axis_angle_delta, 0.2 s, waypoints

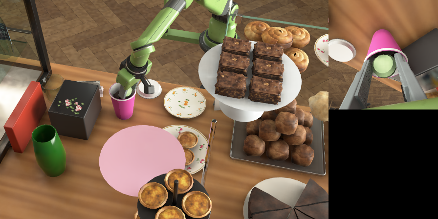R 439 -259 121, -13 -26 -96, 89 -45 0, 42. Camera 1327 29 1094, -65 -12 -75, -21 98 3

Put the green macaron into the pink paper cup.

position: 0.0 0.0 0.0; rotation: 0.84 -0.39 -0.38 0.1; gripper: 4.9
